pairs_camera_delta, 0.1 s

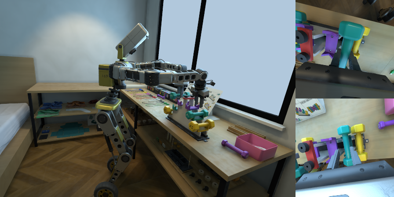R 334 38 962, 12 85 52, 44 42 -79, 32. L 253 -21 1149, -3 99 15, -42 -15 89, 25. Base. Camera 471, 8 -96 -25

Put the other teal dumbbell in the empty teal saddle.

R: position x=+0 y=-1 z=+0 rotation rx=+0.0 ry=+0.0 rz=-0.1 | L: position x=-2 y=+24 z=+4 rotation rx=-0.5 ry=+0.1 rz=-0.5 grip=-24 | base forward=+0 left=+0 turn_left=+0.0
